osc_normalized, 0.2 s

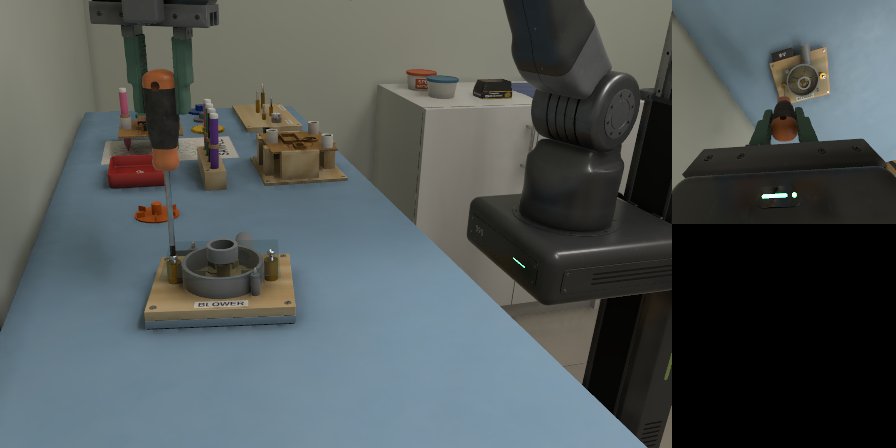R 682 156 1045, 1 1 -100, -95 32 0, 31. Base. Camera 682 799 1172, -26 -89 -38, -96 27 3

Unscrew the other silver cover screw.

[0.010, 0.000, 0.000, 0.002, -0.003, 0.658, 0.61, 0.000, 0.000, 0.000]
